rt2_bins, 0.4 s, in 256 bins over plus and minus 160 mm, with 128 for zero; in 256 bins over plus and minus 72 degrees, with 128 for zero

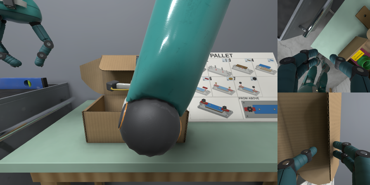R 551 -13 1042, 99 0 17, -17 -1 99, 35, tips 0 -24 146, 12 28 146, -12 28 147. L 482 280 1082, -1 0 -100, 58 -81 0, 25, tips 0 22 146, 12 -21 146, -12 -21 147. Base. Head 0 14. Camera 202 0 1071, 97 0 -25, 0 -100 0

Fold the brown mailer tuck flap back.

0 89 124 148 131 131 128 208 128 134 126 128 126 127 128 126 127 128 128 128 128 128 128 203 128 128 128 128 128 128 128 128 128 128 128 128 128 128
